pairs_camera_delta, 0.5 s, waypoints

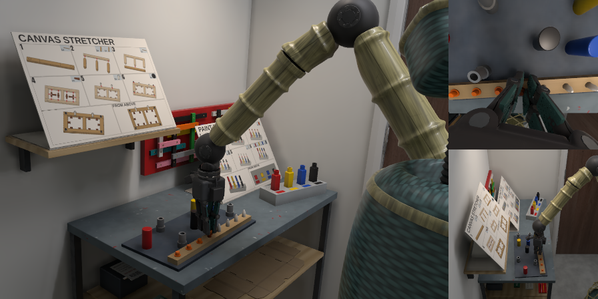R -50 220 1192, -5 97 25, 82 -11 57, 11. Base. Camera 1368, 5 -97 -25

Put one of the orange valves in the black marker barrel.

position x=+41 y=-66 z=+32 rotation rx=+0.1 ry=+0.2 rz=+0.1 grip=-10 | base forward=+0 left=+0 turn_left=+0.0
